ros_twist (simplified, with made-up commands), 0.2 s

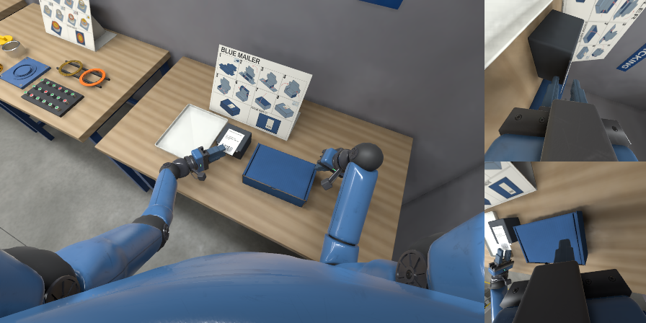R 452 -285 176, 37 18 -91, -44 -83 -34, 0. L 586 66 79, 49 -86 -15, 15 -8 98, 26. Base. Head -2 61. Camera 96 -2 876, 48 -2 -88, -3 -100 0

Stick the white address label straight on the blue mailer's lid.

right_twist: {linear: {x: 0.000, y: 0.000, z: 0.000}, angular: {x: 0.00, y: 0.00, z: 0.00}}
right_gripper: {position: 0.000}
left_twist: {linear: {x: 0.024, y: -0.022, z: -0.004}, angular: {x: -0.01, y: -0.04, z: -0.01}}
left_gripper: {position: 0.026}
cmd_vel: {linear: {x: 0.000, y: 0.000}, angular: {z: 0.00}}
head: {pan: 0.00, tilt: 0.00}
